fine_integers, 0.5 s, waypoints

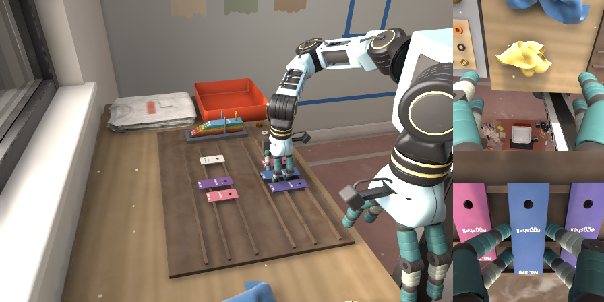R 357 -256 827, 0 0 -100, 3 100 0, 35, tips 19 -26 131, 19 26 131, -19 25 131, -19 -26 131. L 418 259 1071, 0 0 -100, 0 -100 0, 112, tips 19 66 131, 19 -66 131, -19 -66 131, -19 66 131. Base. Camera 704 509 1434, -20 -82 -54, -97 25 -1
35656,-25584,82720,449,31399,-35,3520,1855,-2575,13051,1857,2565,13067,-1857,2515,13070,-1857,-2618,13062,41827,25936,107142,31416,13,-33,11170,1857,6611,13104,1857,-6608,13104,-1857,-6608,13104,-1857,6615,13101,0,0,0

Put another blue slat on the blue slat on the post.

35996,-26486,88990,447,31400,-29,2060,1855,-1767,12890,1857,1276,12719,-1857,1213,12719,-1857,-1324,12704,41826,25924,107145,31408,13,-15,11170,1857,6611,13104,1857,-6608,13104,-1857,-6608,13104,-1857,6615,13101,10,7,-1
